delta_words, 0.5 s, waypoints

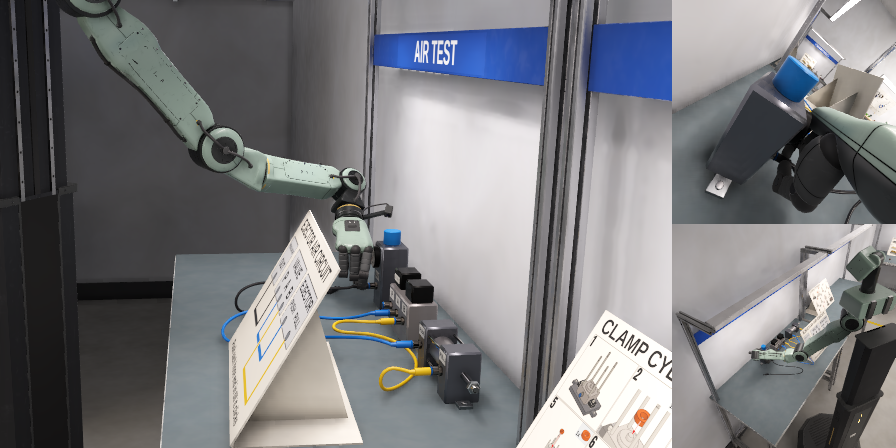R 65 524 1750, 1 98 -17, 6 -17 -98, 0, tips 22 43 127, 24 67 131, 8 54 75, -13 52 68. Base. Camera 565, 1 21 98, 100 -3 0

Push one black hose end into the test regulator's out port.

R left 8 up 27 away 1 tipaway 0t500499500i500501500m500500500r500500500 B500500500
